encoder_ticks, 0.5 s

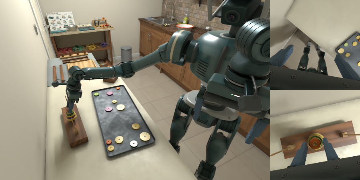R joints 34 51 -5 69 -139 85 11, 526 -588 136, 33 -16 -93, -43 -90 0, 40. L joints 122 21 -100 80 -61 97 -122, 474 81 403, 0 0 -100, 0 -100 0, 110. Torso joints 494. Base. Camera 807 68 690, -65 -49 -57, -60 80 0
2438,2627,1995,2828,467,3017,2174,40,3439,2291,908,2960,1355,3154,661,110,494,0,0,2048

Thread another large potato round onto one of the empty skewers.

2461,2648,1994,2877,487,3078,2189,69,3439,2291,908,2961,1356,3154,661,110,494,0,0,2048
